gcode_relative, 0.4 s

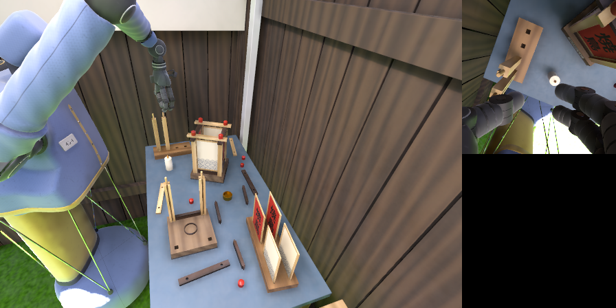R 438 285 1121, 0 -4 -100, 62 -79 3, 37, tips 0 -30 176, 15 29 178, -15 29 178. Base. Camera 735 -776 1626, 4 80 -60, 100 -1 5

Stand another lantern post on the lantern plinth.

G91 G1 X-21.8 Y61.3 Z-25.5 A1.3 B0.0 C1.0 S36.6
